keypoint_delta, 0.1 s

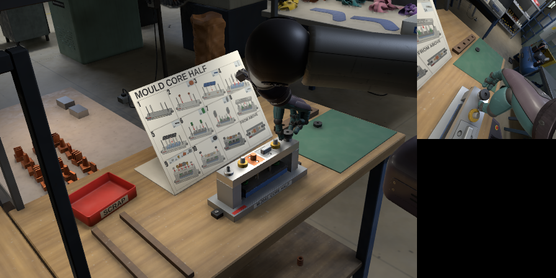R 184 574 1004, 0 100 -1, 74 1 67, 36, tips 15 21 124, 24 72 125, 6 72 125, -10 41 61, -21 39 56. Base. Camera 702, -3 50 86, 100 6 0

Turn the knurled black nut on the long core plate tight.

R501501498524500490475499512t500501500i500500500m500500500r500498503l500500503 B500500500
